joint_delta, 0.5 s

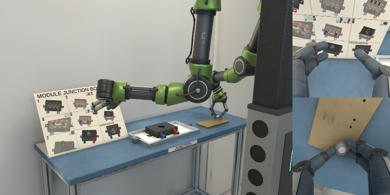R joints 15 16 61 -28 -104 -46, 473 -375 896, 2 0 -100, 86 51 2, 16, tips 0 -17 144, 12 16 147, -12 16 146. L joints 47 -4 97 64 -96 25, 502 404 1061, 82 -3 -57, -3 -100 0, 50, tips 0 34 146, 12 -33 146, -12 -32 147. Torso joints 845. Base. Camera -659 1017 1434, 78 -58 -24, -60 -80 0

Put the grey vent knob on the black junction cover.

R501489548495468481485t500519492i500483493m500484494 L500500500500500500499t500500500i500500500m500500500 B500500500
